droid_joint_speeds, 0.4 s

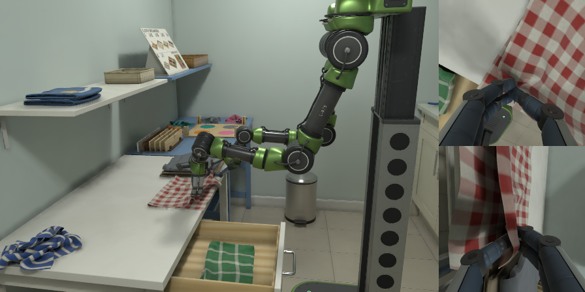R joints -11 0 96 2 -76 -5, 614 -109 853, 84 23 -50, 48 13 87, 0, tips 0 -2 145, 12 4 147, -12 4 147. L joints -4 15 86 34 -73 118, 618 122 853, 12 0 -99, 46 -89 6, 0, tips 0 3 145, 12 -3 147, -12 -4 147. Torso joints 658. Base. Camera 210 1484 1451, 21 -94 -28, -98 -21 -3

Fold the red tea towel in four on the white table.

[-0.06, -0.08, 0.02, -0.05, -0.06, 0.16, 1.00, 0.000, 0.000, 0.000, 0.000, 0.000, 0.000, 0.000, 0.000, 0.000, 0.00, -0.01, -0.08, 0.00, -0.08, 0.06, 1.00, 0.000, 0.000, 0.000, 0.000, 0.000, 0.000, 0.000, 0.000, 0.000, 0.000, 0.000, 0.000, 0.000]
